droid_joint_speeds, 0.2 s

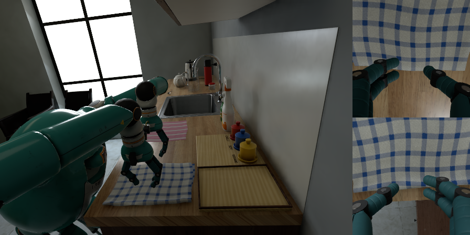R joints 139 84 -90 125 118 -82 70, 398 -175 74, 0 11 -99, 100 -1 0, 38, tips 0 -28 146, 12 27 146, -12 27 146. L joints 127 46 -67 110 -71 91 -86, 397 -15 75, -1 -10 -99, -100 0 1, 38, tips 0 28 145, 12 -27 147, -12 -27 147. Torso joints 377. Base. Camera 570 -633 456, -11 92 -37, 99 7 -11

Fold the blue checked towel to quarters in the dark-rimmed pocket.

[-0.05, -0.16, -0.28, 0.09, -0.29, 0.09, 0.20, 0.70, 0.000, 0.000, 0.000, 0.000, 0.000, 0.000, 0.000, 0.000, 0.000, -0.11, -0.14, -0.19, -0.02, -0.21, 0.00, -0.02, 0.70, 0.000, 0.000, 0.000, 0.000, 0.000, 0.000, 0.000, 0.000, 0.000, 0.007, 0.000, 0.000, 0.00]
